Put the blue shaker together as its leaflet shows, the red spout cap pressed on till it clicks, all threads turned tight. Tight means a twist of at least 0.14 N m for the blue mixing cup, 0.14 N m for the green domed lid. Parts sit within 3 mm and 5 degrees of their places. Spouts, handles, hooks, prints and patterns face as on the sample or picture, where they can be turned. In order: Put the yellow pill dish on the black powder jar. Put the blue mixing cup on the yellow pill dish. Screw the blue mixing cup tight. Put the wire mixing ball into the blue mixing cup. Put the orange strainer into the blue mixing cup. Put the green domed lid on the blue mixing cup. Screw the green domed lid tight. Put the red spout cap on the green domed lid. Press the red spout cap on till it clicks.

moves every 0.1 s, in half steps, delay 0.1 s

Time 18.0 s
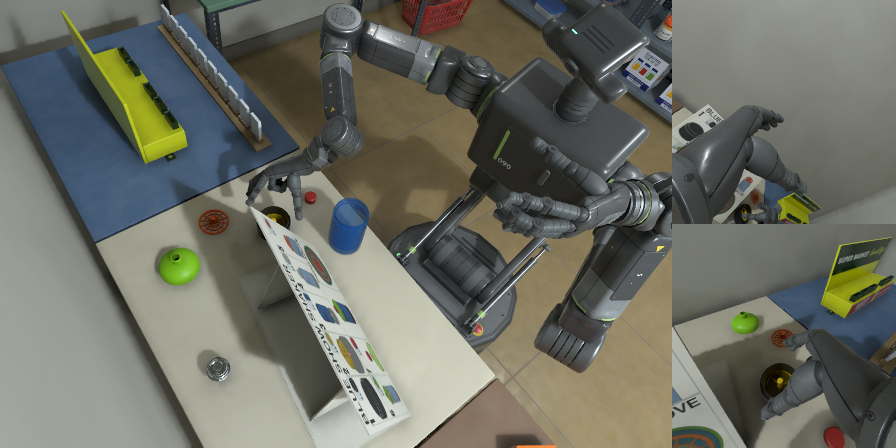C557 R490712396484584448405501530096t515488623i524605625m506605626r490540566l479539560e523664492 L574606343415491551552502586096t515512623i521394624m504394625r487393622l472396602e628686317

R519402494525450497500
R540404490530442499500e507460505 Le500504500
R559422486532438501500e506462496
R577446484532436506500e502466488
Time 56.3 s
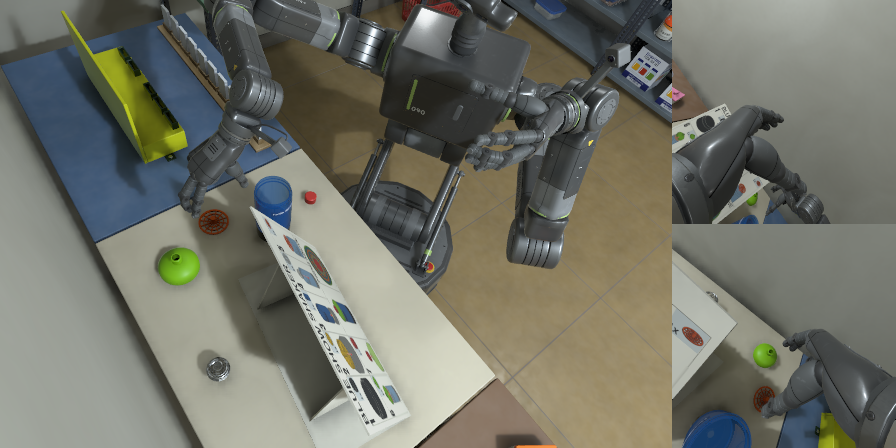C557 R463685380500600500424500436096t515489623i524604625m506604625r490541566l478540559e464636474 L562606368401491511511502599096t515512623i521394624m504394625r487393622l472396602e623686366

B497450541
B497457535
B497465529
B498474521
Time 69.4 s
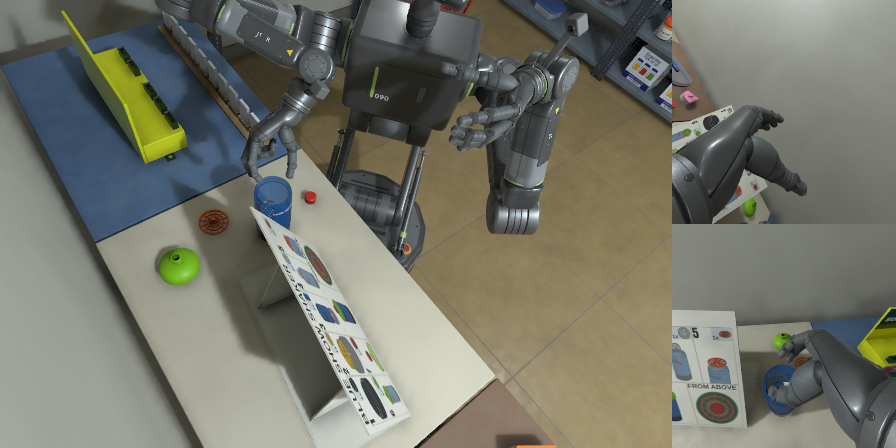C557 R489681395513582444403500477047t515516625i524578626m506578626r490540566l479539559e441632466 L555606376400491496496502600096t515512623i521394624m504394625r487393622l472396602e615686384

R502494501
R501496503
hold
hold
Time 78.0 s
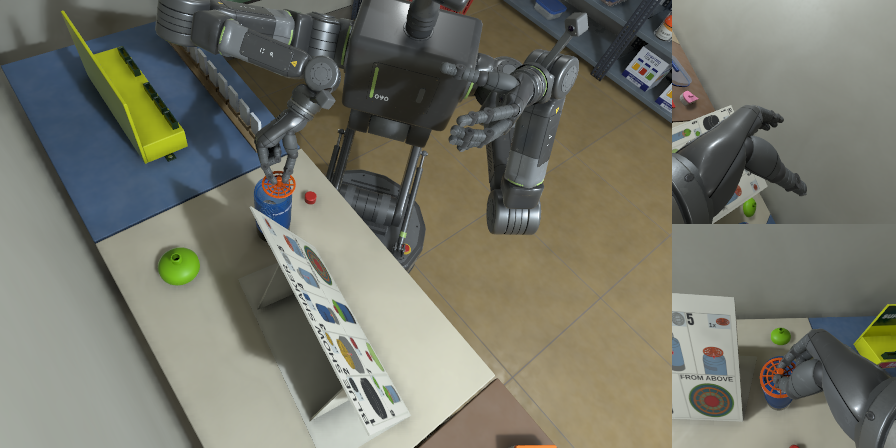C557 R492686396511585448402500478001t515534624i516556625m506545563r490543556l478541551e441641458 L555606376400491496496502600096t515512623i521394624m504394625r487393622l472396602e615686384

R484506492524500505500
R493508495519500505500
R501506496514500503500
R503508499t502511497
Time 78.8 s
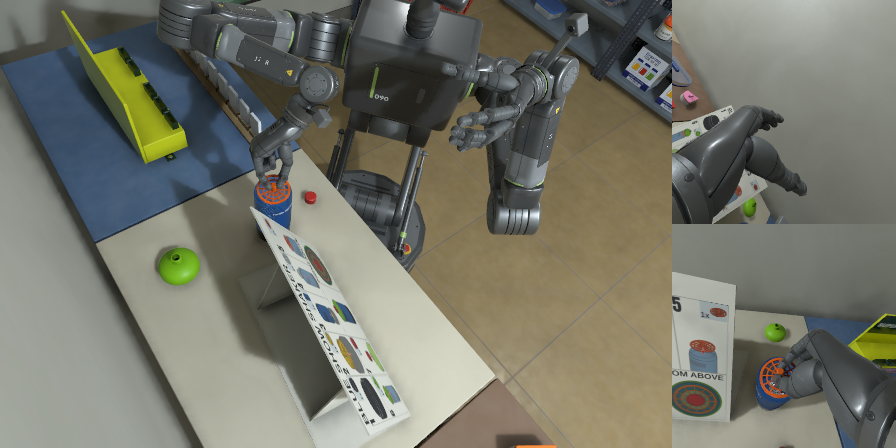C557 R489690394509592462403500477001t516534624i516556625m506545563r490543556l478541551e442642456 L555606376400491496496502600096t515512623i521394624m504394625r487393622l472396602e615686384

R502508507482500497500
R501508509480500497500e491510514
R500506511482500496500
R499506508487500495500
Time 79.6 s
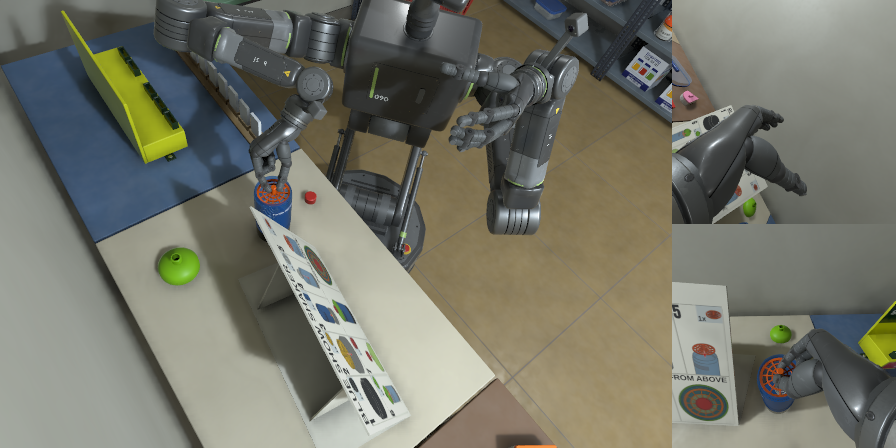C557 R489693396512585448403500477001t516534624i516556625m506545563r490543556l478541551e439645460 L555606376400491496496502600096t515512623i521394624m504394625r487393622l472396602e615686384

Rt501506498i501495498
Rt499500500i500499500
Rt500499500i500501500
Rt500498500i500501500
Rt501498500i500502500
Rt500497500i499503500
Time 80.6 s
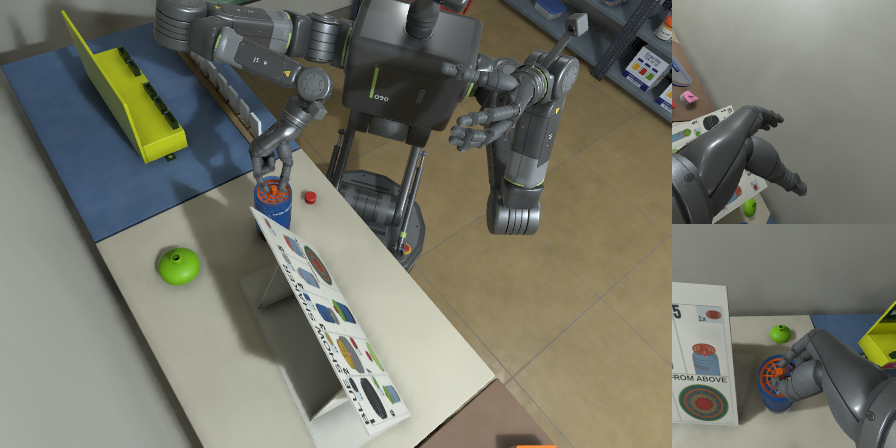C557 R489693396512585448403500477009t515530624i516562626m506545564r490543556l478541552e439645460 L555606376400491496496502600096t515512623i521394624m504394625r487393622l472396602e615686384

R502496501i500501500r500498506l500500502
R502490501m500500502r500499505l501500502
R502480501m500500502
R501470503r500500502l500500502
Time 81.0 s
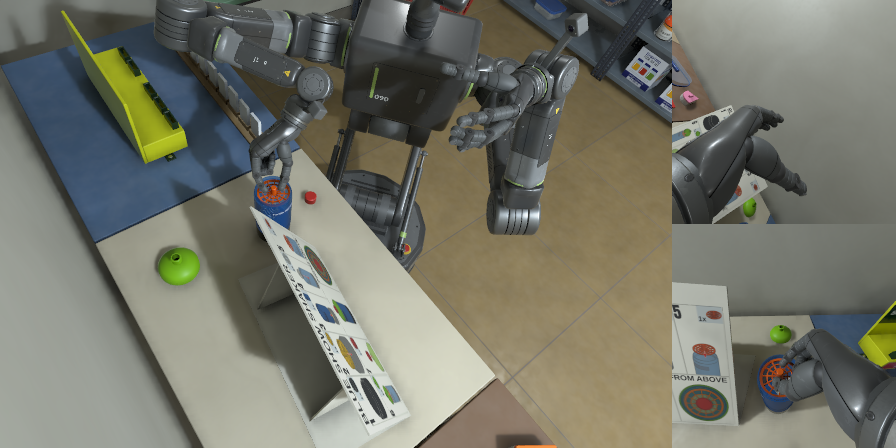C557 R489692395512585448403500477009t515530624i515564626m507544572r490540564l478540556e439645460 L555606376400491496496502600096t515512623i521394624m504394625r487393622l472396602e615686384

R501464503r500500501l500500502
R501462503m500500502
R504468501
R502476501l501500501
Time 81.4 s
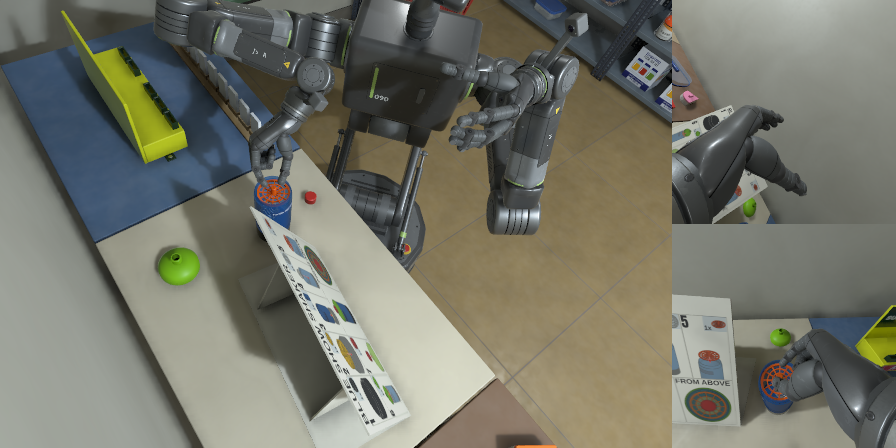C557 R489686395512585448403500477009t515530624i515564626m507544573r490540566l478539559e439643461 L555606376400491496496502600096t515512623i521394624m504394625r487393622l472396602e615686384

R502486501
R501492503499500502500
hold
hold
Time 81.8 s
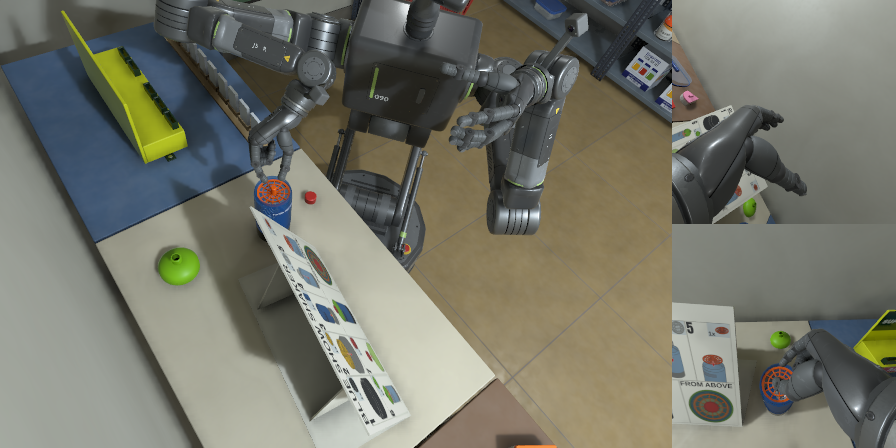C557 R489683395512585448403500478009t515530624i515564626m507544574r490540566l479539559e439641461 L555606376400491496496502600096t515512623i521394624m504394625r487393622l472396602e615686384

R502498501
hold
Rt500495501i500506501m499500504
Rt500483502i500520502m499504521
Rt500469501i505533501m498525542
Rt500467498i506530498m499548544
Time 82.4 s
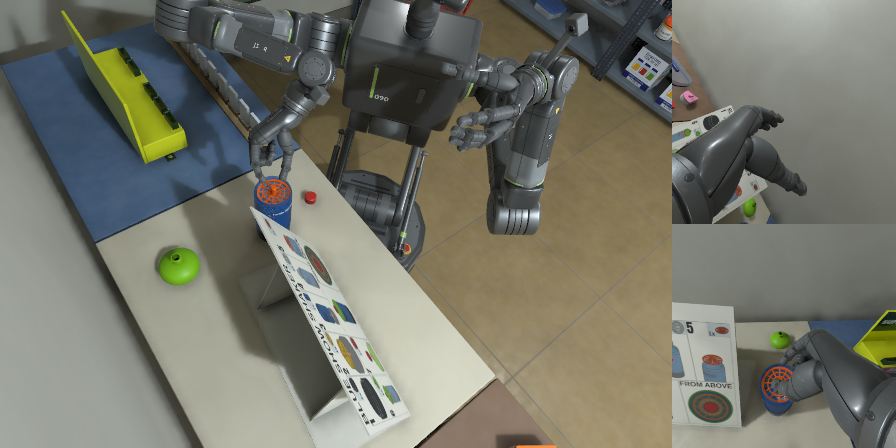C557 R489684395512585448403500477019t515524625i515572627m506544582r490540566l479539559e439641461 L555606376400491496496502600096t515512623i521394624m504394625r487393622l472396602e615686384

Rt500474496i506521496m499556526
Rt500486497i504510497m502534507
Ri503507498m502518500
hold
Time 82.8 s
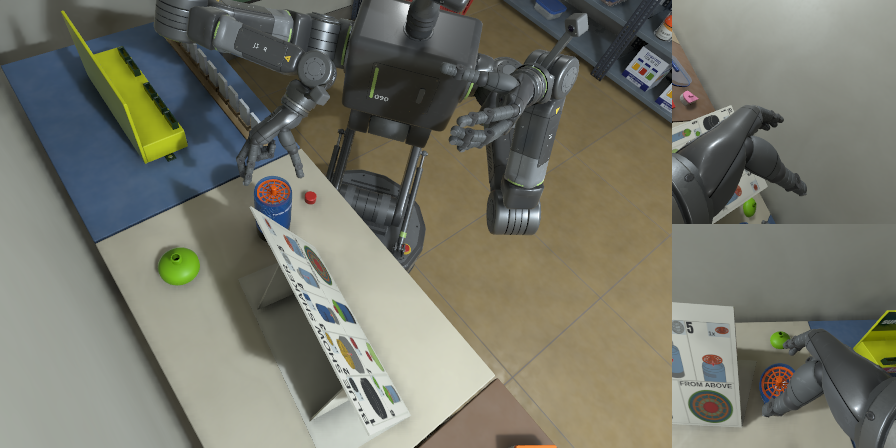C557 R489684395512585448403500477096t515489623i522603625m505600626r490540566l479539559e439641461 L555606376400491496496502600096t515512623i521394624m504394625r487393622l472396602e615686384

hold
R477498487504492501500
R449496470508484501500e473522548
R418496452514472503500e467534565
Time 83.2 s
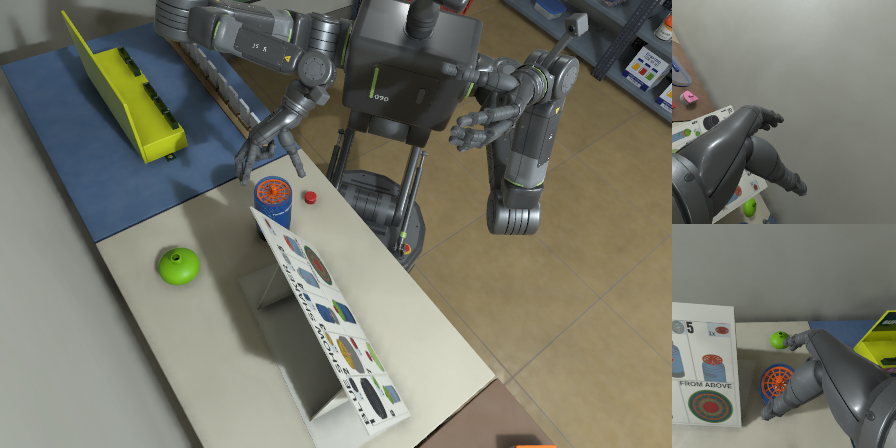C557 R488684395512585449403499476096t515487623i524606624m506606626r490540566l479539559e439642462 L555606376400491496496502600096t515512623i521394624m504394625r487393622l472396602e615686384

R404496442517462506500
R396496437519454512500
R392498434522450515500
R392498434521446517500
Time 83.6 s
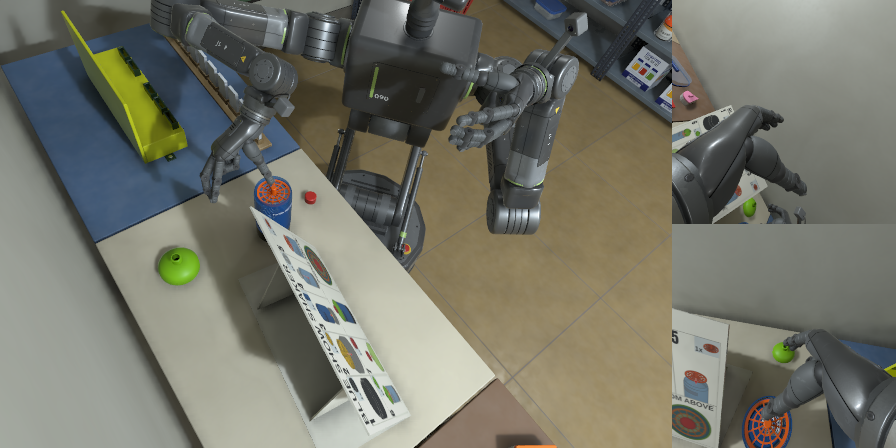C557 R472684385519590462410500456096t515487623i524606624m506606626r490540566l479539559e433648473 L555606376400491496496502600096t515512623i521394624m504394625r487393622l472396602e615686384

R397502433521444517500
R402518437520444520500e503508482
R409538440519444522500e506504472
R427566451514444525500
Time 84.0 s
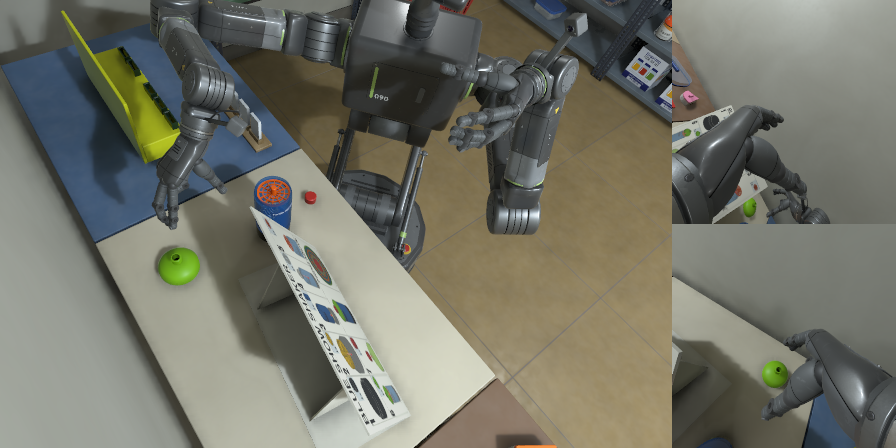C557 R452685374519597483431501427096t515487623i524606624m506606626r490540566l479539559e432651474 L555606376400491496496502600096t515512623i521394624m504394625r487393622l472396602e615686384

R446588462512448524500
R470606478510452523500
R489610489507458520500
R501598496504468517500
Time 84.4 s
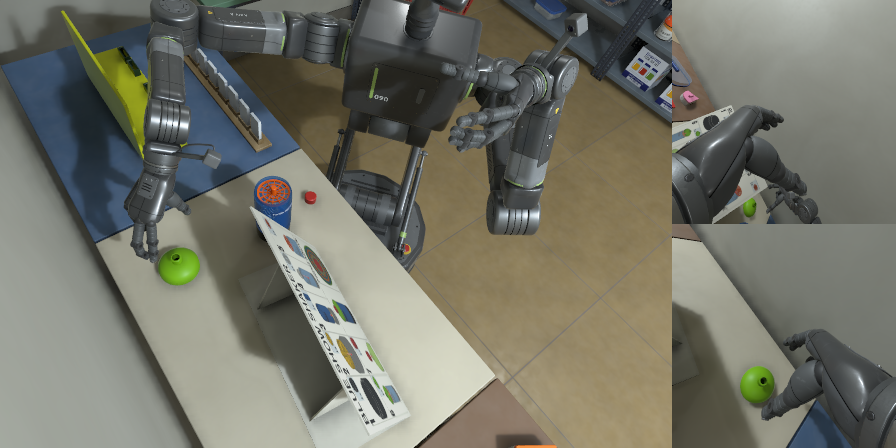C557 R439700366508600497460500409096t515487623i524606624m506606626r490540566l479539559e432655469 L555606376400491496496501600096t515512623i521394624m504394625r487393622l472396602e615686384

R504578500502478511500e500522489
R504544501e501510492
R504516501499496502500e501498496
Re501500498
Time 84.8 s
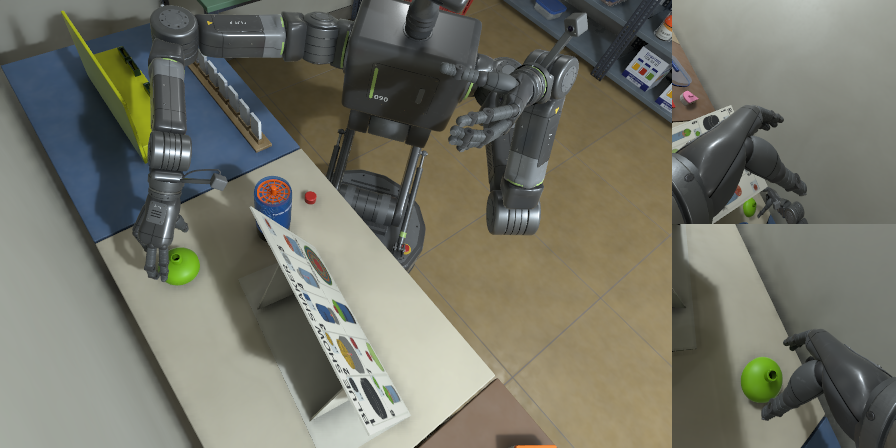C557 R439716366500600500475500403096t515487623i524606624m506606626r490540566l479539559e432660467 L555606376400491496496502600096t515512623i521394624m504394625r487393622l472396602e615686384

hold
hold
hold
R501522503
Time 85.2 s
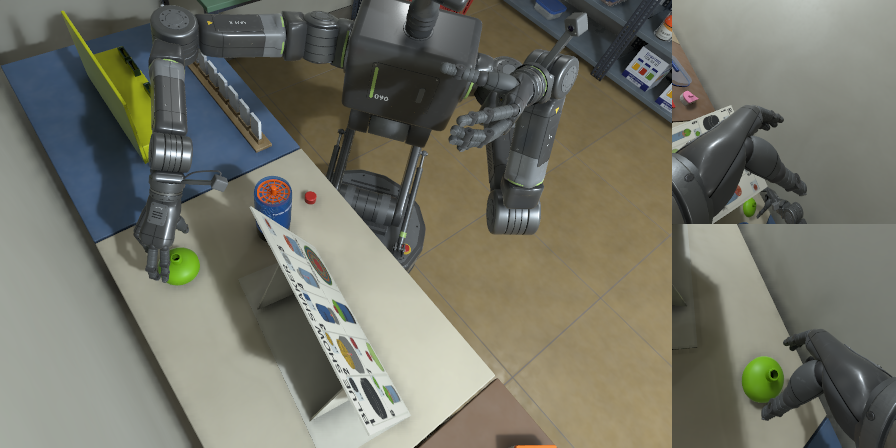C557 R439717366500600500475500403096t515487623i524606624m506606626r490540566l479539559e432660467 L555606376400491496496502600096t515512623i521394624m504394625r487393622l472396602e615686384

R503546503
R502564505
R503556503t500503501i500497501m500497500
R504544501
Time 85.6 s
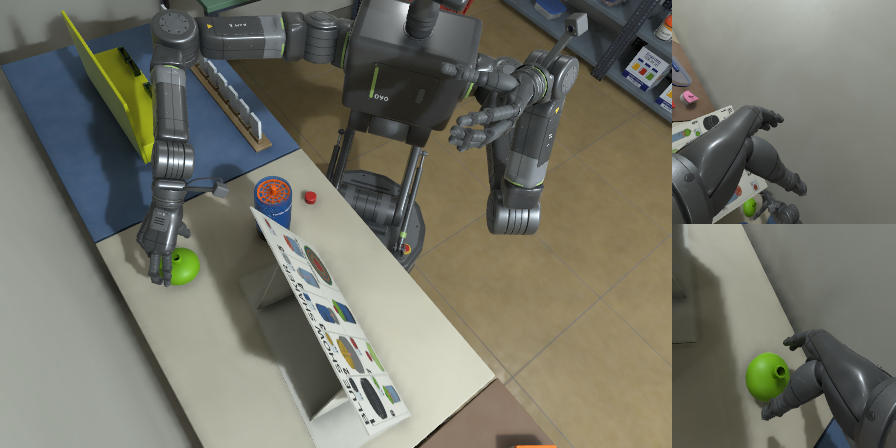C557 R439724366500600500475500403096t515487623i524606624m506606626r490540566l479539559e432662467 L555606376400491496496502600096t515512623i521394624m504394625r487393622l472396602e615686384

R504530501
R502516501
hold
hold
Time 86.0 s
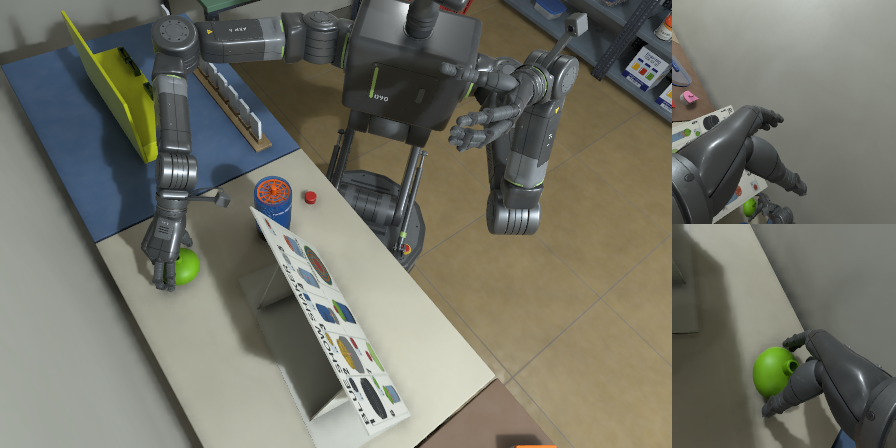C557 R439731366500600500475500403096t515490624i524603625m506603626r490540566l479539559e432665466 L555606376400491496496502600096t515512623i521394624m504394625r487393622l472396602e615686384

Rt500503500i500497500m500498499
Rt500505500i500495500m500496499
Rt500506500i500495500m500495500
Rt500506500i500495500m500494500
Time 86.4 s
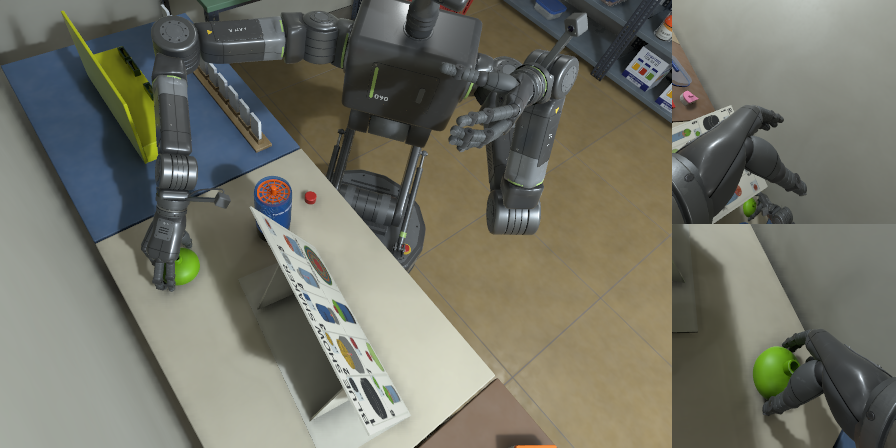C557 R439731366500600500475500403091t515494624i524600625m506601625r490540566l479539559e432665466 L555606376400491496496502600096t515512623i521394624m504394625r487393622l472396602e615686384

Rt500506500i500495500m500494500
Rt500501500i500499500m500495500
Rt500509501i500497500
Rt501523501i499490501m500491500r500500498l500500498
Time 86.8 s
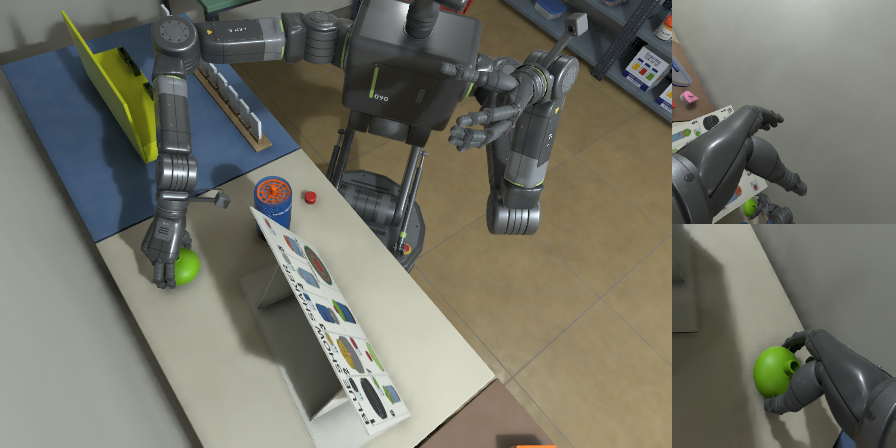C557 R439731366500600500475500403084t515497624i524596625m506596625r490540566l479539559e432665466 L555606376400491496496502600096t515512623i521394624m504394625r487393622l472396602e615686384

Rt502537498i499483501m500485499r500500497
Rt502539497i499482501m500482499r500500497l500500497
Ri499480501m500480499r500500497
Rr500500497l501501498
Rt502538496m500480498r500500497l501501498
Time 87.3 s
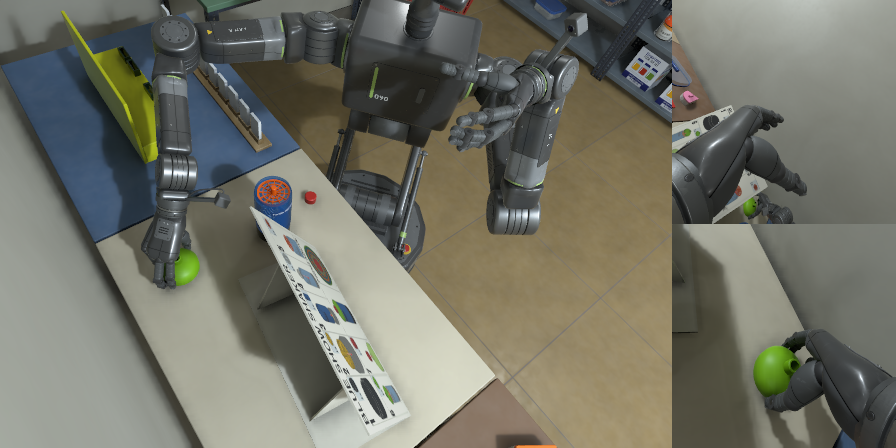C557 R439731366500600500475500403080t515500624i524595625m506596625r490540562l479540556e432665466 L555606376400491496496502600096t515512623i521394624m504394625r487393622l472396602e615686384

Rr500500497l500501498
hold
Rr500501497l500500498
R503482503500498500500
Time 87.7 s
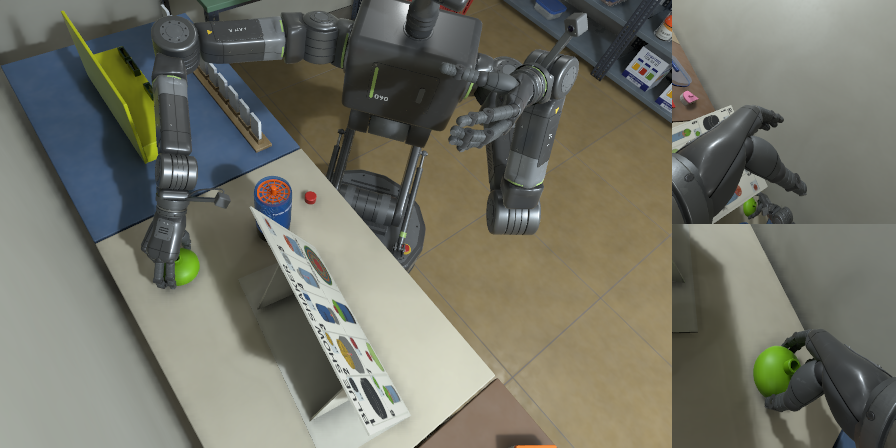C557 R439731366500600500475500403080t515500624i524595625m506595625r490540559l479541554e432665466 L555606376400491496496502600096t515512623i521394624m504394625r487393622l472396602e615686384

R503456503500492500500l500501498e500480506
R502422501500480500500
R502396501500466500500r499501499l500501499
R502382501500454500500
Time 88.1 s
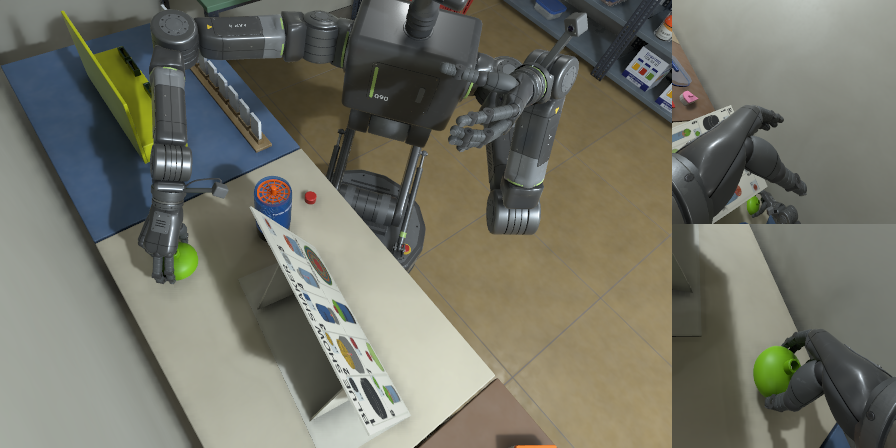C557 R439722366500600500483500401080t515500624i524595625m506595625r490541557l478542552e432662467 L555606376400491496496502600096t515512623i521394624m504394625r487393622l472396602e615686384

R502378501500446500500
R505376504500440500500r500502499
R514378508500436500500
R530384518500432500500e512470473
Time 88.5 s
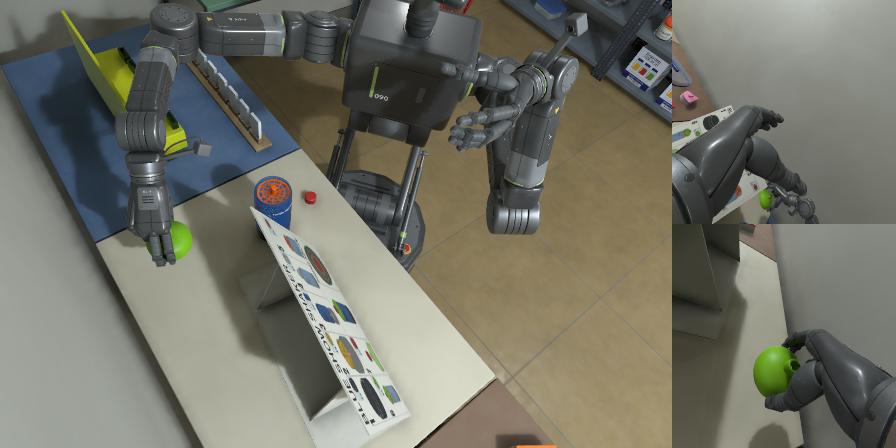C557 R439700367500600500517500402080t515500624i524595625m506595625r490543556l478542551e432659468 L555606376400491496496502600096t515512623i521394624m504394625r487393622l472396602e615686384

R551396528500428500500e514468475
R572416542500428500500
R590442551500428500500
R598468558500430500500
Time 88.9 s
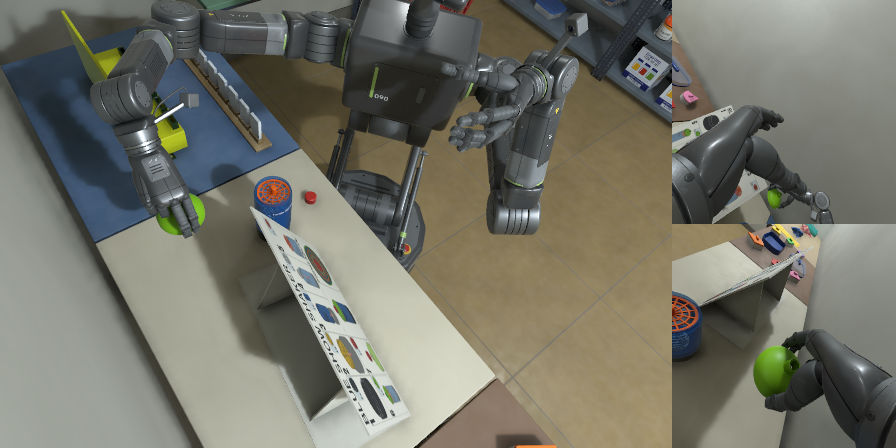C557 R449682372500600500559500419080t515500624i524595625m506595625r490543556l478542551e434653464 L555606376400491496496502600096t515512623i521394624m504394625r487393622l472396602e615686384

R605486561500430500500
R607496562500434500500
R607500562502436501500e502500494
R607504562502440501500e504500489
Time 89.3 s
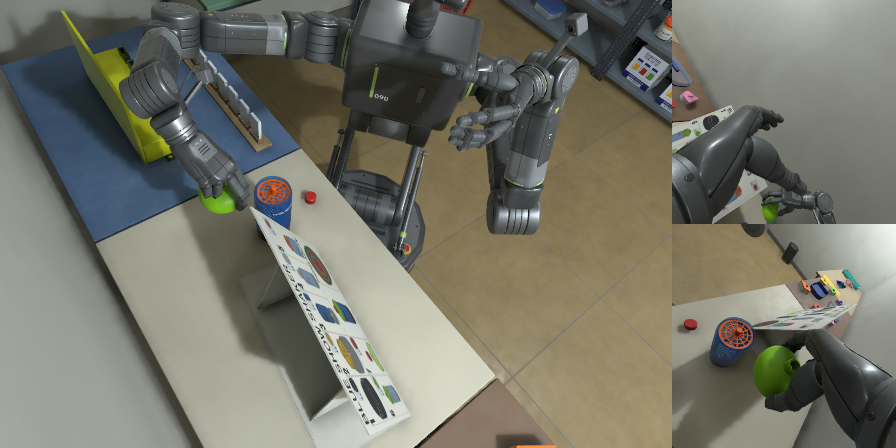C557 R468679383500600499588499452080t515500624i524595625m506595625r490543556l478542551e434654464 L555606376400491496496502600096t515512623i521394624m504394625r487393622l472396602e615686384

R605508561502446501500e505500487
R591518554500458500500e502508490
R568528541501470498500e500510494
R540530524501484498500e499512497
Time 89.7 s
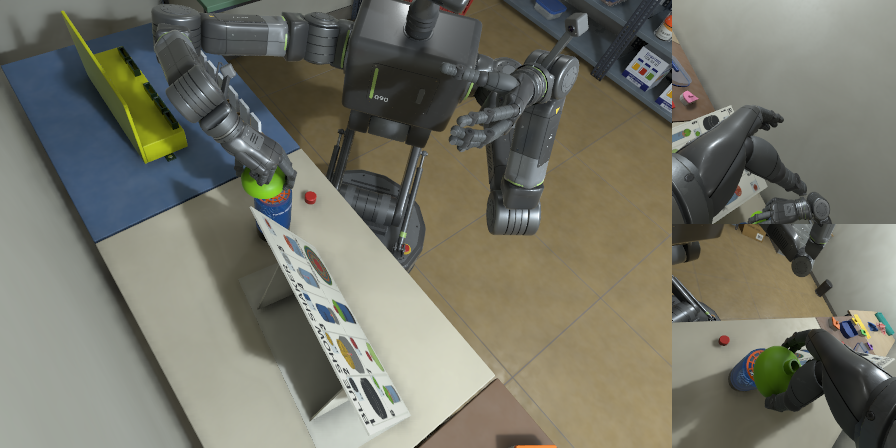C557 R486682393500600499599500483080t515500624i524595625m506595625r490543556l478542551e435654463 L555606376400491496496502600096t515512623i521394624m504394625r487393622l472396602e615686384

R519518512t503538496i497479500e501502498
R507506505500498500500e501502498
hold
hold
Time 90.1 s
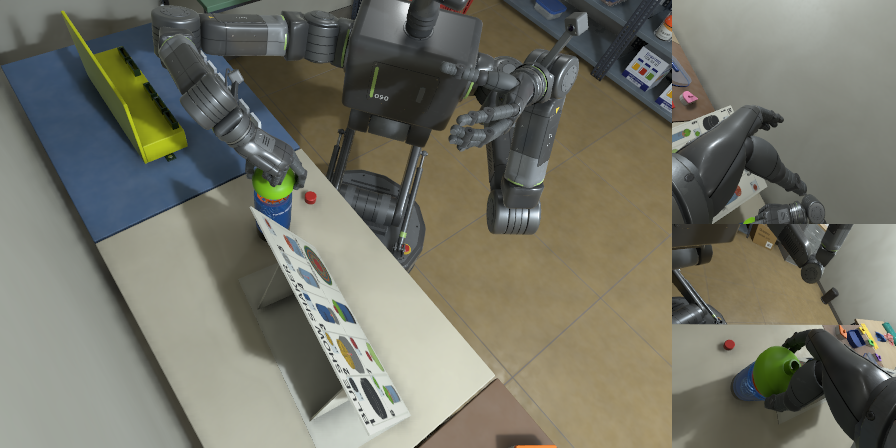C557 R489685395500600500599500488080t515500624i523595625m506595625r490543556l478542551e435655463 L555606376400491496496502600096t515512623i521394624m504394625r487393622l472396602e615686384

R507510498502500511500
R513522501503500520500
R515526501502500522500
R512518502502500518500
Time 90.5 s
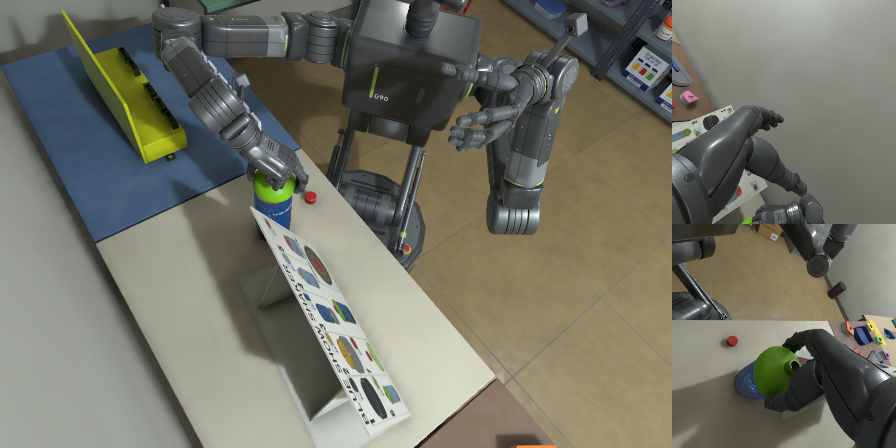C557 R490689395491600502599509488080t515500624i523595625m506595625r490543556l478542551e436654460 L555606376400491496496502600096t515512623i521394624m504394625r487393622l472396602e615686384

R506512502500500511500
R501508503
R497506501498500499500
R493504502500500496500
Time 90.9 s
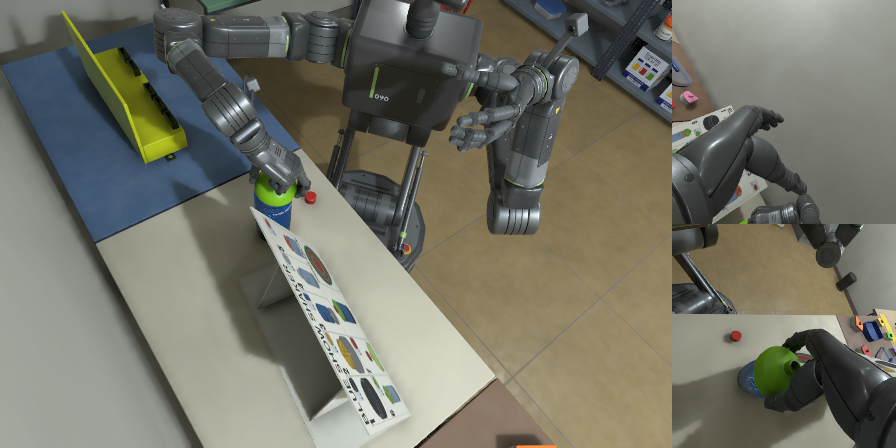C557 R490691395486599502598514488080t515500624i523595625m506595625r490543556l478542551e436654459 L555606376400491496496502600096t515512623i521394624m504394625r487393622l472396602e615686384

R492502503498500489500
R492502503497500484500
R495504502498500482500
R497506501498500482500
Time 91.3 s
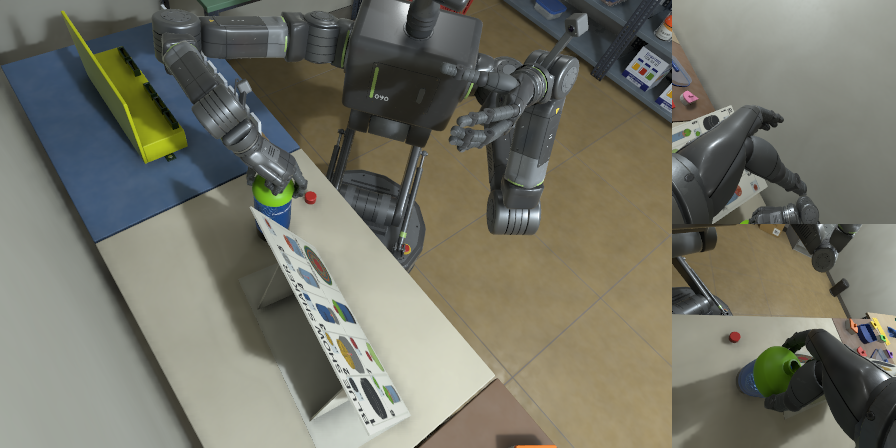C557 R489692395494600501599506488080t515500624i523595625m506595625r490543556l478542551e435656461 L555606376400491496496502600096t515512623i521394624m504394625r487393622l472396602e615686384

R502506501
R504508501
Rt501538497i499480501m500481499
hold
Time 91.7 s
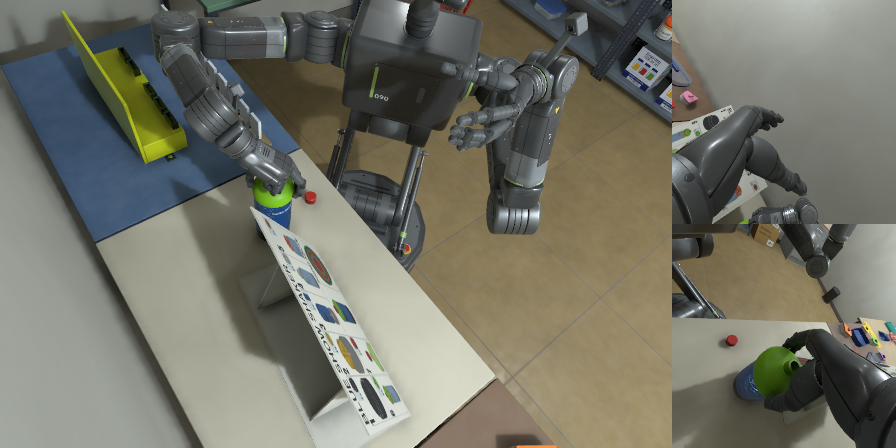C557 R489693395500600500599500488080t515500624i523594625m506595625r490543556l478542551e434659463 L555606376400491496496502600096t515512623i521394624m504394625r487393622l472396602e615686384

hold
hold
hold
hold
